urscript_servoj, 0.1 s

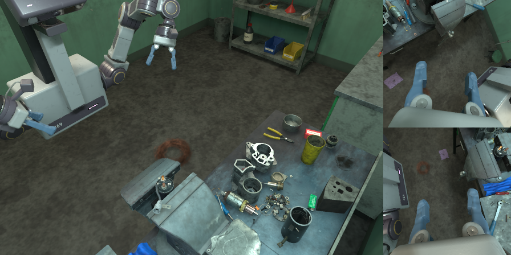R joints 164 37 57 82 77 -76 60, 329 -175 440, 8 61 -79, 100 -6 6, 72. L joints 170 25 32 69 77 -85 82, 360 231 451, 21 -51 -84, -73 -65 21, 72. Torso joints 400. Base. Camera 977 -296 919, -49 53 -69, 74 67 -1
servoj([2.8627, 0.6470, 1.0004, 1.4257, 1.3435, -1.3311, 1.0487]) # right
rq_move(0) # right
servoj([2.9606, 0.4404, 0.5624, 1.2128, 1.3352, -1.4806, 1.4284]) # left
rq_move(0) # left
set_torso([0.400])
set_base([0.000, 0.000, 0.0000])

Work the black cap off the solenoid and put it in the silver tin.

servoj([2.8622, 0.6450, 0.9978, 1.4231, 1.3426, -1.3327, 1.0469]) # right
servoj([2.9592, 0.4385, 0.5602, 1.2106, 1.3328, -1.4825, 1.4284]) # left
set_base([0.037, 0.000, 0.0000])
